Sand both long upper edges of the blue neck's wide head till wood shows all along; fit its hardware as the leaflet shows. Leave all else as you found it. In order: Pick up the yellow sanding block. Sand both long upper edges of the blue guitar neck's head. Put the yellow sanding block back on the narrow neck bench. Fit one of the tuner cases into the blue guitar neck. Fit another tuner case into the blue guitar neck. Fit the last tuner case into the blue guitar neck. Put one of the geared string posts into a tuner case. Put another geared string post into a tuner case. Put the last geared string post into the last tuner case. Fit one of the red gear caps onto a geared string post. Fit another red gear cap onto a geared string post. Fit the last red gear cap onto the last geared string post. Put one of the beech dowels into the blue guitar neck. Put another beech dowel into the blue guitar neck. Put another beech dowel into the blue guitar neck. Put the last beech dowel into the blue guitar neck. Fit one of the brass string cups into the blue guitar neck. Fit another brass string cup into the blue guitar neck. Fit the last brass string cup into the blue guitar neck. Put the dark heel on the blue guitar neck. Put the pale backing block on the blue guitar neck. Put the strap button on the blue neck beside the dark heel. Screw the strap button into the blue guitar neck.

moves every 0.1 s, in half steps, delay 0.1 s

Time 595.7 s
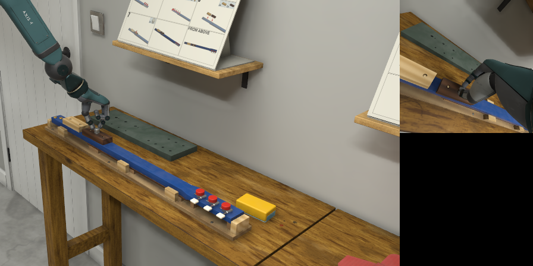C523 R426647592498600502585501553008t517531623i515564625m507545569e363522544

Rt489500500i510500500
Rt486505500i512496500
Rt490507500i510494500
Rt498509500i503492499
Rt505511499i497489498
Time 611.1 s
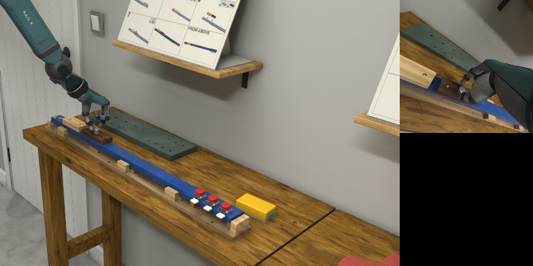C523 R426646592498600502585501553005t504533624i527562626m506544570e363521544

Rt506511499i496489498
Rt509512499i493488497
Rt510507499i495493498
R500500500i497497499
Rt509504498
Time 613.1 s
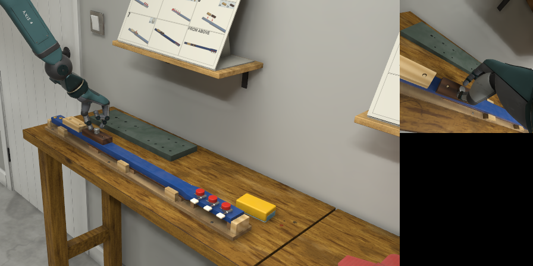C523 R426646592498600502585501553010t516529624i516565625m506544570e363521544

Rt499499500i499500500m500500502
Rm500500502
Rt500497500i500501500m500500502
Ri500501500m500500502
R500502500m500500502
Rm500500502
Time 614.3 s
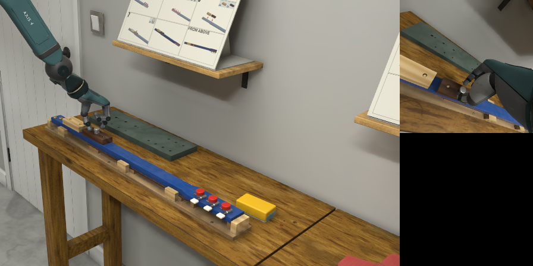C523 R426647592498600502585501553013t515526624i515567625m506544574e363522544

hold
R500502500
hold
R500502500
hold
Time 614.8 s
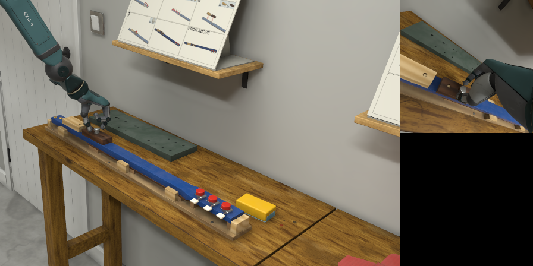C523 R426647592498600502585501553013t515526624i515567625m506544574e363522544

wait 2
R500498500
hold
R500496500
R500496500
R500494500
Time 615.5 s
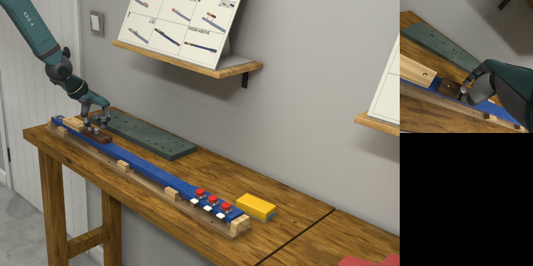C523 R426647592498600502585501553013t515526624i515567625m506544574e363522544

hold
hold
hold
Rt500504500i500496500
hold
Ri500496500
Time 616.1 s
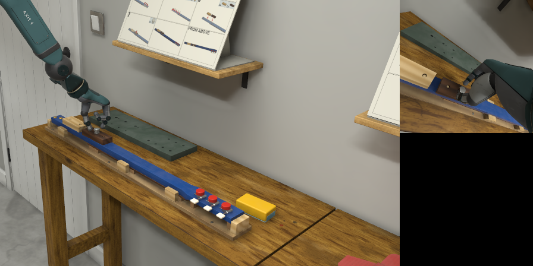C523 R426646592498600502585501553011t515528624i515565625m506544574e363521544

Rt500503500i500496500
Ri500496500
Rt500503500i501495500
Rt500503501i500499500
Ri500501500
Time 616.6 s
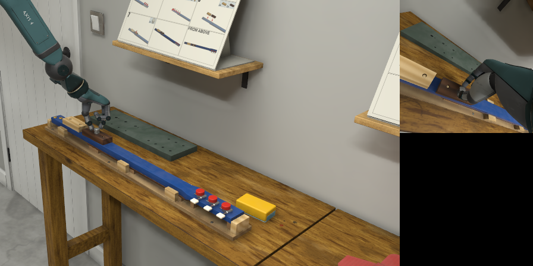C523 R426646592498600502585501553004t516532624i516560626m506544574e363521544

Rt499500500i500497499
Rt500504498i501492498m500500499
Rt500505498i501491498m500500497
Ri501492498
R498500498m500500497
Rm500500497
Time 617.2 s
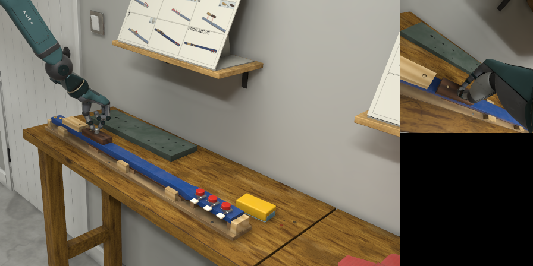C523 R426646592498600502585501553001t515534624i516559625m506544572e363521544

Rt500504499m500500497
R498500500
Rt500504499i501493498m500500498
Rt500504499i501494498m500500498
R500502500t500504499i501493498m500500498
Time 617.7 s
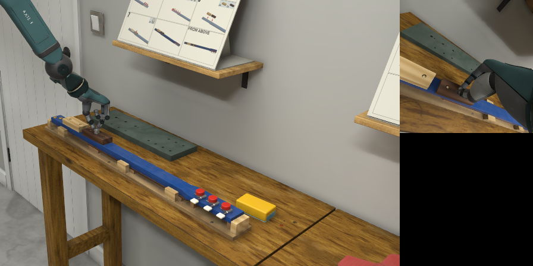C523 R426646592498600502585500553000t516538623i516555624m507544568e363521544

Rt500504499m500500498
Rt500505498i501492497m500500497
Rt501506498i502492497
Rm500501497
hold
R500500500
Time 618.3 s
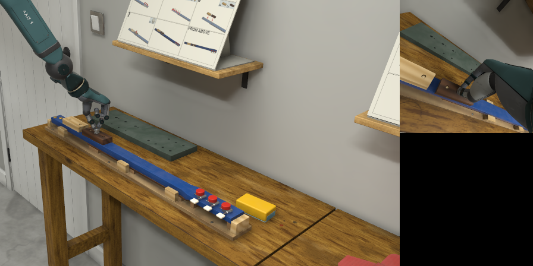C523 R426646592498600502585501553000t516538623i517554625m507545563e363521544

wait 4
Rt499503499i500496498m500499501
R498502500t499496500i499504500m500498504
Rt499490501i498512501m500497508
Rt499488501i498513501m500499509
R500500500t499490501i498513501
Ri499505501m499501504
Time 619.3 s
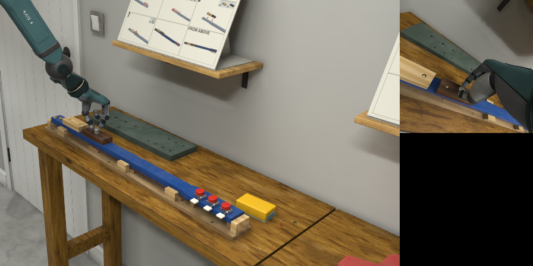C523 R426646592498600502585501553010t515529624i515565625m507543572e363521544

Rt500499500i500501500
hold
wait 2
R498504500500498498500
R498506500498496498500
R498508498496494497500
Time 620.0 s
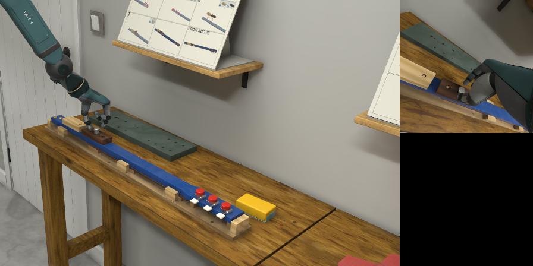C523 R426646592499600502584500554014t515526624i515568625m506543574e363521544

R498508498496494497500
hold
R498502500
hold
hold
Rt500504500i500496500
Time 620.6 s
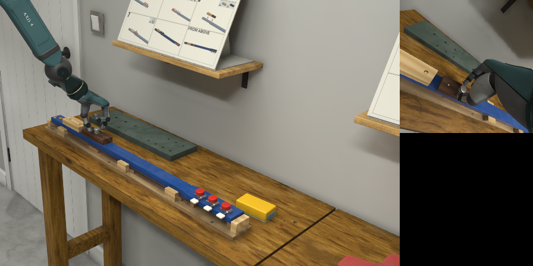C523 R426648592500600500583500556014t515526624i515568625m506543574e363522545

hold
Ri500496500
Rt500503500i500495500
hold
Rt500503501i500497500
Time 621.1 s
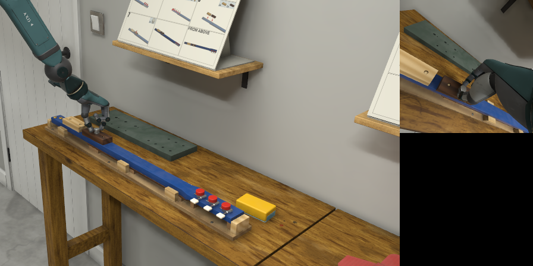C523 R426647592500600500583500556006t515531624i515563626m506543574e363522545

Ri500501500
Rt500499500i500498499
Rt500503498i501493498m500500499
Rt500507497i501489497m500500497
Rt501509497i502488497
Rm500500497
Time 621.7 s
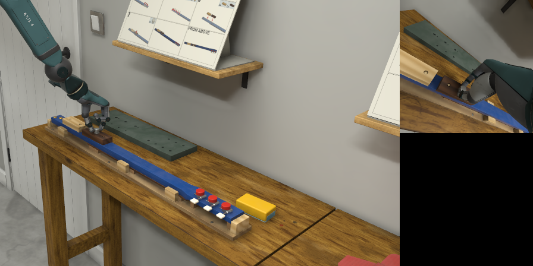C523 R426648592500600500583500556004t515533624i516561625m506543573e363522545

Rm500500497
Rm500500497
Rm500500497
Rm500500497
hold
Rm500500497
hold
Rm500500497
hold
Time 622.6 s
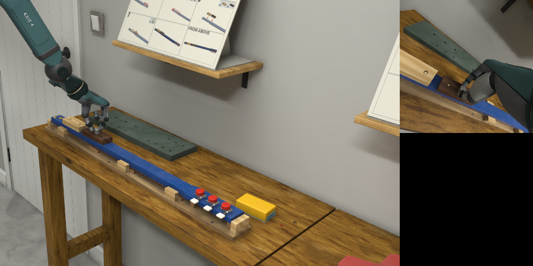C523 R426648592500600500583500556004t516533624i516561626m506544564e363522545

hold
Rm500501499
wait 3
Rt501505498i501495498m500500501
Rt500496500i500504500m500500502
Rt498495500i501505500m500499503
Rt494497500i506503500m500499503
Rt489501500i510498500m500500503
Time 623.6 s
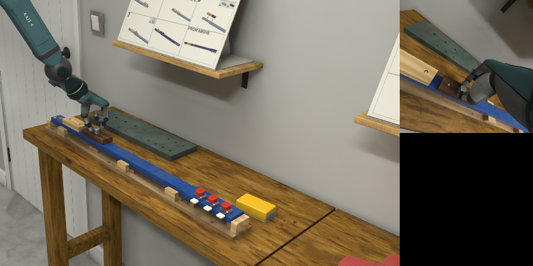C523 R426648592500600500583500556010t512529623i520565626m506544566e363522545

Rt488505500i512494500
Rt492507500i508493500
Rt499508500i501492499m500500501
Rt506511499i495490498m500500501
R500500500t509511498i493488496
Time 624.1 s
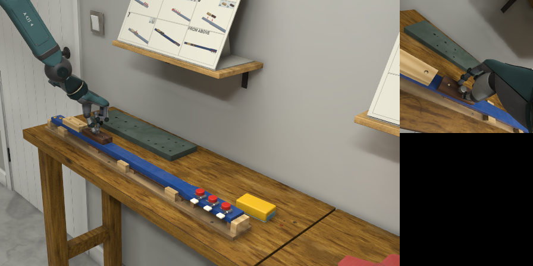C523 R426648592500600500583500556000t504537624i527555625m506544568e363522545

Rt510507499i496493498m500500501
Ri496494498
Rt510507498m500500501
Rt511507498i496493497
Rt511508497i495493496
Rt512509497
Rt512510497i495493497
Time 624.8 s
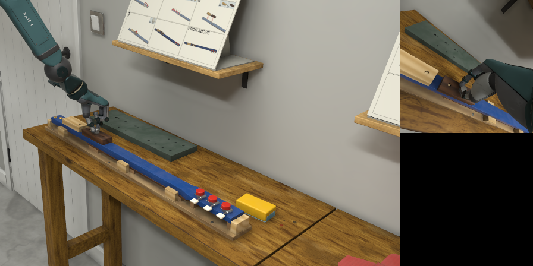C523 R425648592500600500582500557001t508535624i521557625m506544569e363522545

Rt512511496i496492497
Rt508511496
Rt500496500i497505501
Rt498491501i498508501
Rt497490501i498509501
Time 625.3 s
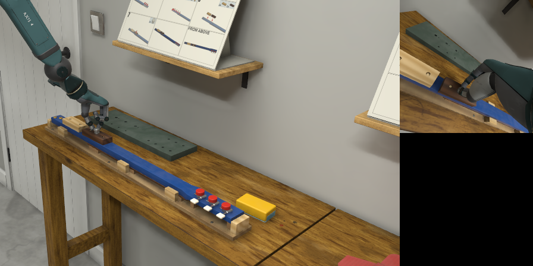C523 R425648593500600500582500557001t520536623i517559625m506544569e363522545

Rt494494500i503504500
Rt489500500i508500500
Rt486504500i512496500
Rt488507500i511494500
Rt495508500i505493499
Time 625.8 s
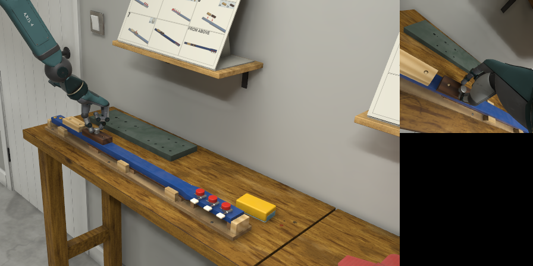C523 R426648592500600500583500556007t506531624i526563626m506544570e363522545

Rt503510499i498490498
Rt509512499i494488497
Rt511507499i495491498
Ri496494498
Rt510507498i496494497
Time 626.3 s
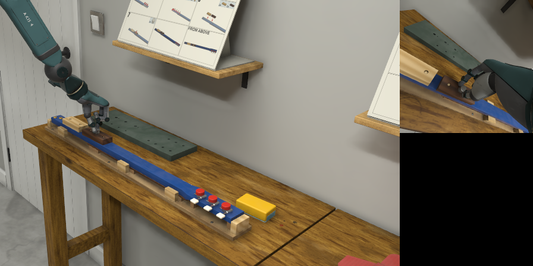C523 R426647592500600500583500556000t505537624i525555625m506544570e363522545

Rt510507498i495494497
Rt511508498
Rt512508497i495493497
Rt513509497i496493497
Ri496492497
Rt510511496i497492497
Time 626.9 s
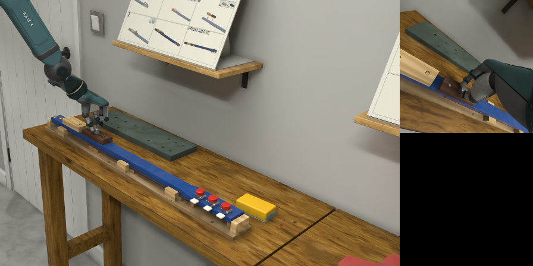C523 R425648593500600500582500557001t512534624i520557625m506544570e363522545

Rt503510496
Rt500503499i499498499
Rt498494500i498506500
Rt499491501i498509501
Rt498492501
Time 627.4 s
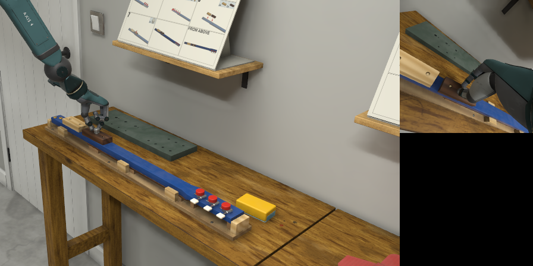C523 R426648592500600500583500556005t518533623i516562625m506544570e363522545

hold
Rt498498500i500501500
Ri501501500
R500500500t500500501i499500500
Rt499500501i499500500m500500502
R500500500t499500501
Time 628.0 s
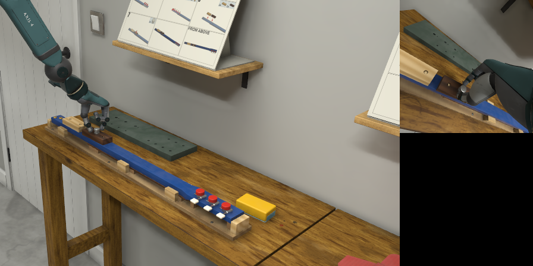C523 R426648592500600500583500556011t516528624i515565626m506544570e363522545

Rt499498500i500502499m500500502
Rm500500502
Ri500502500m500500502
R500502500
Rm500500501
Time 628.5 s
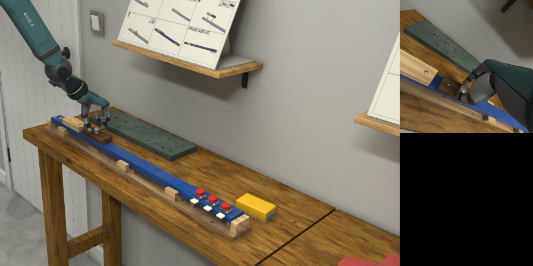C523 R426648592500600500583500556014t515526624i515567625m506544573e364522545

Rm500499501
R498500500
hold
R500502500
hold
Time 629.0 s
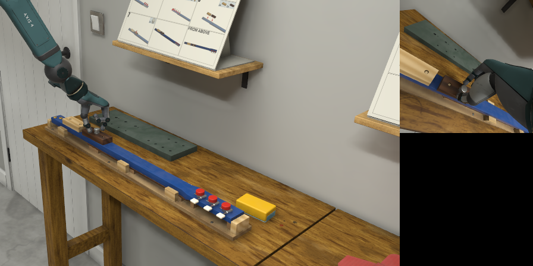C523 R426648592500600500583500556014t515526624i515568626m506543574e364522545

R500502500
hold
hold
R500502500
hold
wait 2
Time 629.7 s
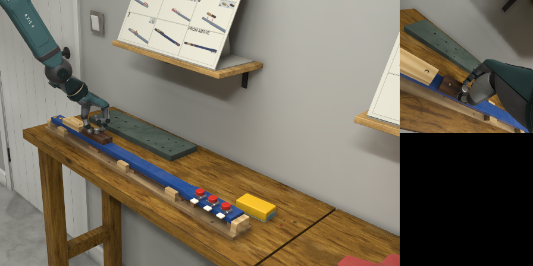C523 R426649592500600500583500556014t515526624i515568626m506543574e364523545

hold
R500498500
R500496500
R500494500
hold
R498496498
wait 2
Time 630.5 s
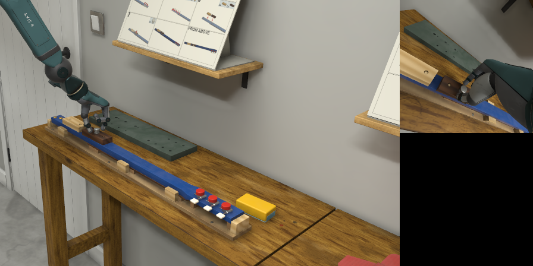C523 R426648592500600500583500556014t515526624i515568626m506543574e363522545

R500500500
hold
Rt500504500i500494500
hold
Rt500504500i501494500
Rt500504500i501493500
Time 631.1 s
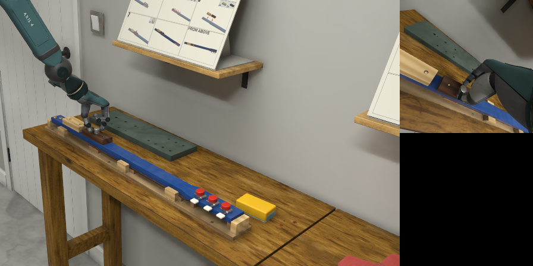C523 R426648592500600500583500556008t516530624i515563626m506543574e363522545

Ri500498499
Rt500504500i500499499
Rt500502499i501494498
Rt500506498i501489497m500500498
Rt500509497i502484496m500500497
Rt500510497m500500497
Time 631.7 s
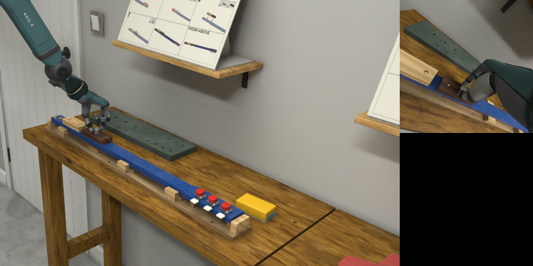C523 R426648592500600500583500556004t516532624i515561626m506543572e363522545

Rm500500497
Rm500500497
R498500500m500500497
Rm500500497
hold
Rm500500497
R500500500
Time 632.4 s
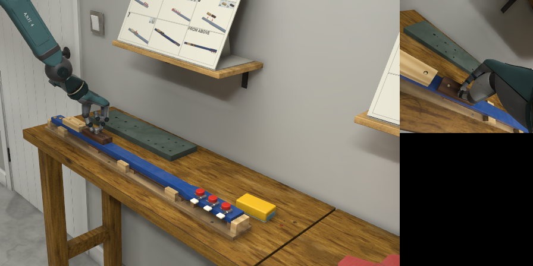C523 R426648592500600500583500556004t515532624i516560626m507544565e363522545

Rm500500497
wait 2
Rt500505499i501493498
Rt500501500i500500501m500500501
Rt500498500i500502500
Rt500496500i500504500
Rt500493500i500508499m500500502
Ri500508499m500500504
